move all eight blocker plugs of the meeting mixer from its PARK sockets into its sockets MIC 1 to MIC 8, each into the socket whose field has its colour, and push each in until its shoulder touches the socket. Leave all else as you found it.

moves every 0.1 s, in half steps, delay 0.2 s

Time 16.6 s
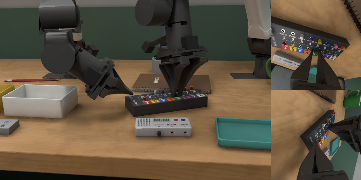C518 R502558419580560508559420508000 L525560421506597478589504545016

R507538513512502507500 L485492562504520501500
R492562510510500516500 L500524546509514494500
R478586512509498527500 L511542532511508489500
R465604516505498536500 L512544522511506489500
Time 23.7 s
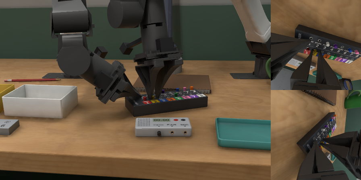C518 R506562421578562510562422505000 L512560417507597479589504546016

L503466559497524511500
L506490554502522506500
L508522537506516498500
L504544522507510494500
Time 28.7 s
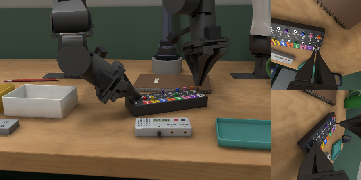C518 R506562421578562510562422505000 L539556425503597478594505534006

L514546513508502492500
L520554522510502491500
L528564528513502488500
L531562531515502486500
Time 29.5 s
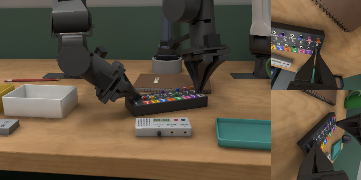C518 R506562421578562510562422505000 L539561425503598478594504533006

R454580500494496539500 L507508502503500495510
R468554496495496528500 L504504501503500497500
R482532494496498518500 L504502499
R494508493498500507500
R504486491499500498500 L502498499501500498500
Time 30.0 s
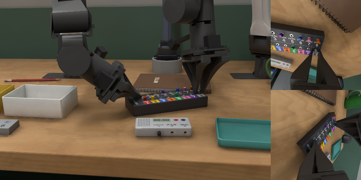C518 R506561421578562510562421505000 L539561425503598478594504534016

R508468490495500495500 L497476495495500505500
R509458487488500495500 L491452496490500511500
R522460496 L488450518490494509500
R535466505491502496500 L484456541491490506500
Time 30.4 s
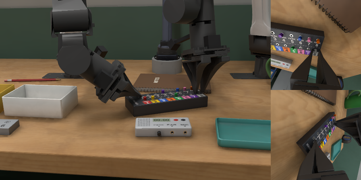C518 R506560421578561510561421505000 L539560425503598478594504534016

R538474511 L487472551
R534492518498502499500 L495496551499490498500
R522516519506502500500 L509524541506492490500
R511536518512502505500 L517538526509492485500
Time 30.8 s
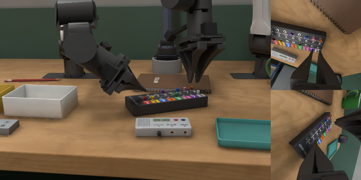C518 R510557421579560508560420509000 L535555429499596474593511534016

R495556514510500514500 L515540519509496485500
R480578511507500525500 L516540512509496485500
R464600514505498536500 L516536512
R452610515503498543500
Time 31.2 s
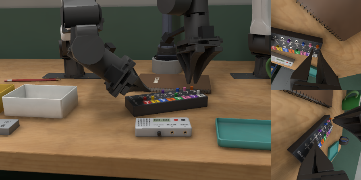C518 R511559423579561510561421506000 L536557432502597476593507536016

R439628518500496554500 L513518509
R425646522499494560500
R421648523500494562500
R421648523
R423648522500494562500
hold
L510514508502500493484
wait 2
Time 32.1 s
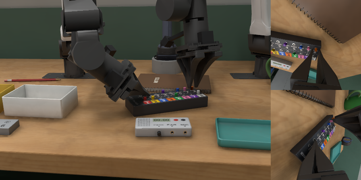C518 R511562423577563510563422505000 L536560433504597478593504537016

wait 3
L500492500498500499500
L489468490493500504500
L480446480489498511500
L472426474484498517500
L477422477485498514500
L480426480489500511500
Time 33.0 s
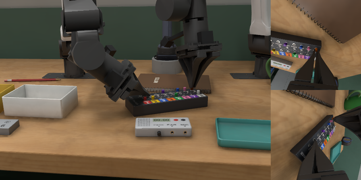C518 R511562423577563510563422505000 L536559433504597478593504537005

L476446471493500506500
L471474462499500498500
L461502454506502492500
L447520448508502490500
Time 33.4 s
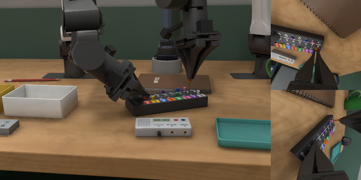C518 R511562423577563510563422505000 L534552431501597475593509537005

L444524446
L450514451503502495500
L464504464
L479504475501502498500
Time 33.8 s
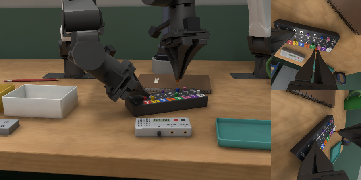C518 R511562423577563510563422505000 L526552423502597476593508537005

L494508485
L503514489504500493500
L509520494
L509524494506500492500
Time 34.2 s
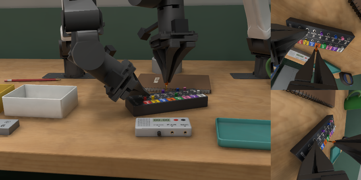C518 R511562423577563510563422505000 L520552418501597475593509536005

L507520496
hold
hold
hold
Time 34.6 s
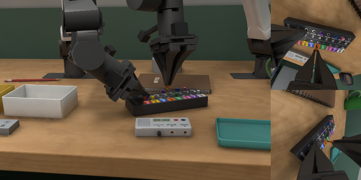C518 R511562423577563510563422505000 L521554418503597476593507537005

hold
L501512502503506497500
L500514506507512496500
L500518506
L500520506
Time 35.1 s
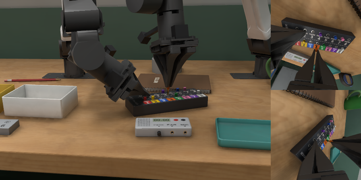C518 R511562423577563510563422505000 L521554418503597477593506537005

L499524504507506496500
L501528504507504494500
L506544509509502494500
L514560515511502493500
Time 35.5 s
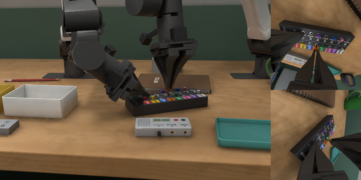C518 R511562423577563510563422505000 L521556419504598478594504533005

L523570523512502491500
L530580529515502488500
L531576531517502485500
L533574533
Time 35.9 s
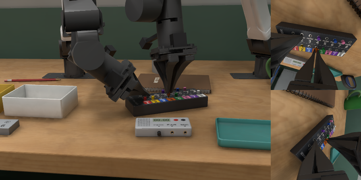C518 R511562423577563510563422505000 L521559419504598478594504533005

L533572533520502482500
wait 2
L517540516511500489500
L502518501505500495510
L499512498503500497500
hold
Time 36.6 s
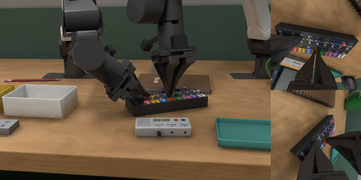C518 R511562423577563510563422505000 L521560419503597478594505533005

hold
L497502497500500500500
L495478495497500505500
L491456498492500510500
L485452523492496510500
L481454546492490508500
L482464557495488505500
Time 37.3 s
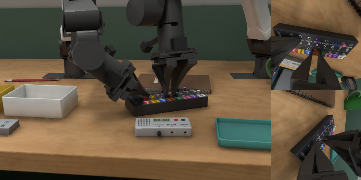C518 R511562423577563510563422505000 L521560419504598478594504533015

L488486557500490500500
L501520543506492492500
L513544526509494485500
L517550518508496483500
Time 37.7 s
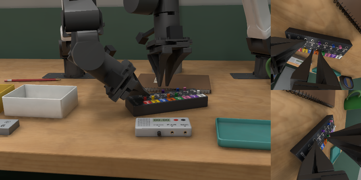C518 R511562423577563510563422505000 L517555425500597476593509534015

L516550512508496483500
L517546510
L515532509
hold
